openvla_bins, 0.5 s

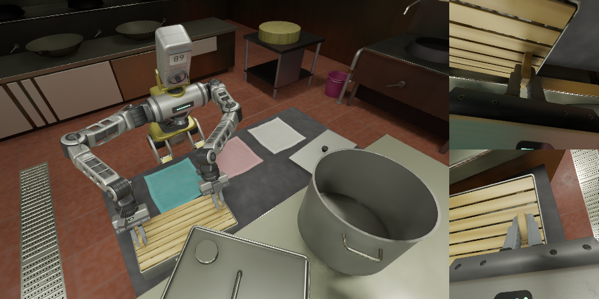R -291 321 799, 24 92 30, -88 33 -33, 12. L -20 219 900, 23 92 30, 88 -33 33, 12. Base. Camera 892, -1 -73 -69

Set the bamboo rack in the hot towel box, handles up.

128 139 138 128 128 128 1 129 139 139 128 128 128 0 128 128 128
